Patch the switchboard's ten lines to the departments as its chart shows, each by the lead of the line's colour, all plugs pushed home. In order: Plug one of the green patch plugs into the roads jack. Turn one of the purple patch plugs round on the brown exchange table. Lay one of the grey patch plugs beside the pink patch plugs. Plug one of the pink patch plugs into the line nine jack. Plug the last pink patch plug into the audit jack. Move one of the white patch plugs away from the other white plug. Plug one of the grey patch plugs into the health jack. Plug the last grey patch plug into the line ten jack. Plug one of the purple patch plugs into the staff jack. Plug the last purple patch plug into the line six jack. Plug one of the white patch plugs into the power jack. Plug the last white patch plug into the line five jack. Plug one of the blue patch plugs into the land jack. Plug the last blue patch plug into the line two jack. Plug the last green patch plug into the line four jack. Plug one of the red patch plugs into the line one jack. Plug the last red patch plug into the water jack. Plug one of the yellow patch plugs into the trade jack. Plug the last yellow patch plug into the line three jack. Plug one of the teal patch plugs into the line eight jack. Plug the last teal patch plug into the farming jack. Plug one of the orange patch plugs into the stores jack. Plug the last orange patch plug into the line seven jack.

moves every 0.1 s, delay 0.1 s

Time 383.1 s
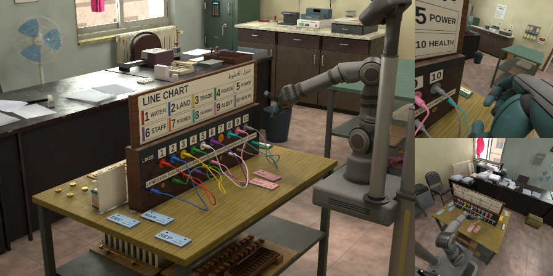C519 R562668809456583535541484590014t513521590i514558591m506537562e644608745

R495494488
hold
R499500500500500500500
R500500501
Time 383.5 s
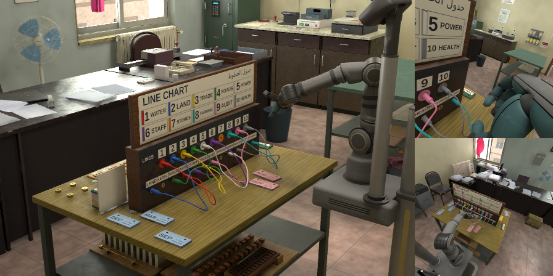C519 R561666805456583535540483590014t513521590i514558591m506537562e645608744

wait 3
R500500502
hold
hold
B500499501
B499494503
B497488507
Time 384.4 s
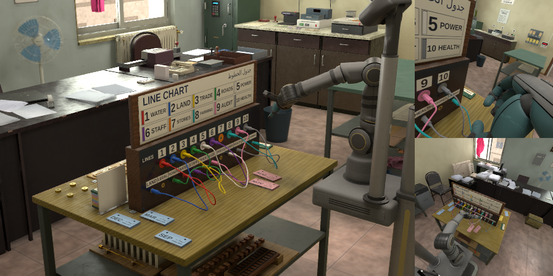C519 R561666806456583535539483590014t513521590i514558591m506537562e645608745

B496480512
B494474516
R500500502 B493467519
B492462523
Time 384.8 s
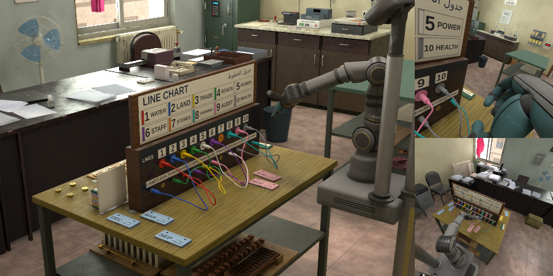C519 R566666808455583533536483592014t513521590i514558591m506537562e653608751

B492456527
B491450530
B489445533
B488440536
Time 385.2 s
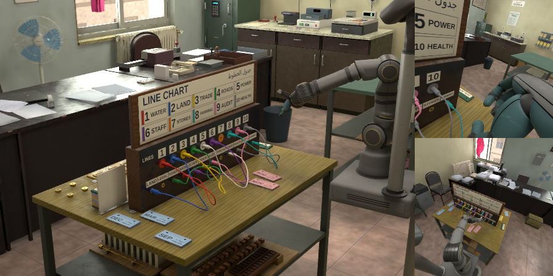C519 R575666813452583530529483594014t513521590i514558591m506537562e667608764

B488436538
B488433540
B487430542
B487428544
